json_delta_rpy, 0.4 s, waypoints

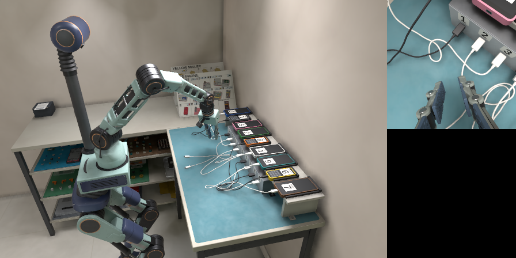R 566 130 97, 22 27 -94, 79 -61 0, 28. Base. Camera 191 -1113 871, 18 85 -49, 97 -23 -4

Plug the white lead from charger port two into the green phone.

{"arm": {"position": {"x": -37.1, "y": -6.9, "z": -5.2}, "rotation": {"roll": 0.1, "pitch": 0.1, "yaw": 32.9}}, "base": {"forward": 0.1, "left": 0.0, "turn_left": 0.0}}
